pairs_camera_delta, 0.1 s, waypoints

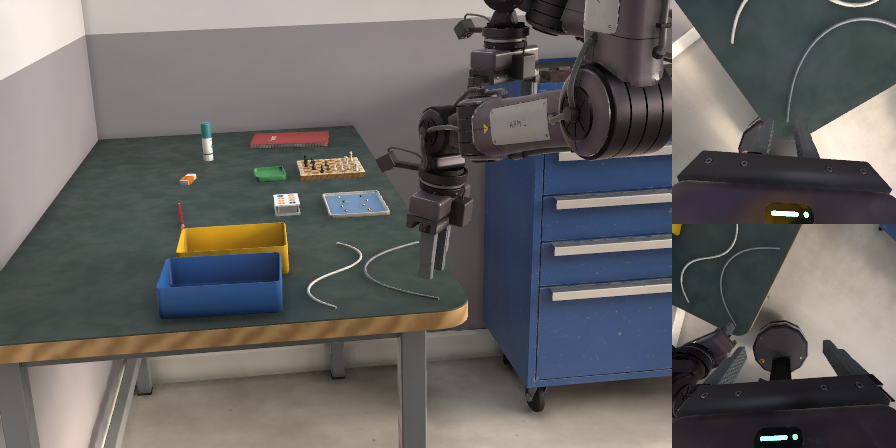R 258 -150 1327, 4 95 30, 75 -23 62, 110. L 141 61 1266, -7 92 38, 52 -29 80, 29. Camera 505, -4 -95 -30

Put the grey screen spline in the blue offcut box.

R: position x=+0 y=+0 z=+0 rotation rx=+0.1 ry=+0.0 rz=+0.0 | L: position x=-1 y=+1 z=+11 rotation rx=-4.4 ry=+1.8 rz=-5.2
